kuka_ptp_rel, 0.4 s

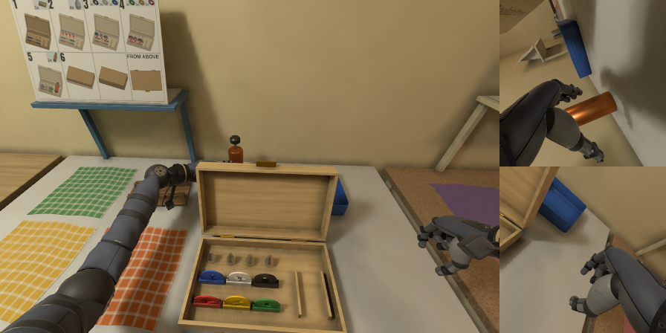R joints 51 106 -57 139 66 -51 47, 383 -371 152, -1 0 -100, 100 0 -1, 27, tips 15 18 124, 15 76 125, 6 44 75, -10 40 66, -22 39 59. L joints 42 18 -20 63 85 -52 -139, 745 136 78, 90 -24 -37, 26 97 0, 96, tips 15 12 123, 21 -105 124, 4 -106 125, -12 -106 122, -28 -103 103. Torso joints 651. Base. Head 1 38. Camera 136 2 575, 79 2 -62, 3 -100 0

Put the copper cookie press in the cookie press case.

R: GRIP(26.6)
L: PTP_REL {A1 -0.01, A2 -1.76, A3 -1.09, A4 -0.07, A5 -1.54, A6 1.66, A7 0.90}
